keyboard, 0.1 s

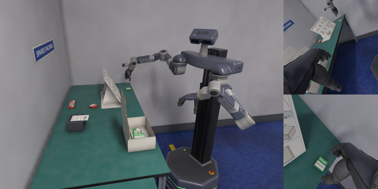R -141 605 1923, 0 100 -7, -47 6 88, 78, tips 15 0 124, 21 94 125, 4 94 125, -12 94 122, -28 95 107. L 306 533 1092, -15 98 15, 69 21 -70, 91, tips 15 6 125, 21 -100 125, 4 -100 125, -13 -101 121, -28 -99 105. Base. Camera 1552, 0 38 93, 100 -1 0

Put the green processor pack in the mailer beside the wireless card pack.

R> a2 w4 e1 x1 L> x1
